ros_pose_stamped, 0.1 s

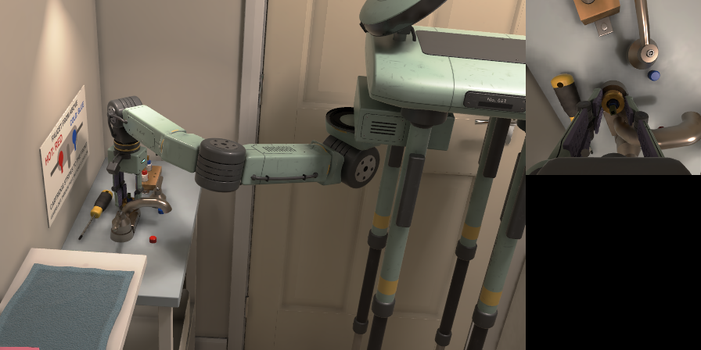R 768 -17 46, 0 0 -100, -98 21 0, 35. Camera 331 1394 954, 6 -87 -49, -99 -10 6
pose: {position: {x: 0.7676, y: -0.0168, z: 0.0462}, orientation: {x: 0.627, y: -0.779, z: -0.001, w: 0.000}}
gripper: {position: 0.0345}

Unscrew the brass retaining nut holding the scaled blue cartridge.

pose: {position: {x: 0.7677, y: -0.0167, z: 0.0461}, orientation: {x: 0.770, y: -0.638, z: -0.001, w: 0.000}}
gripper: {position: 0.0244}
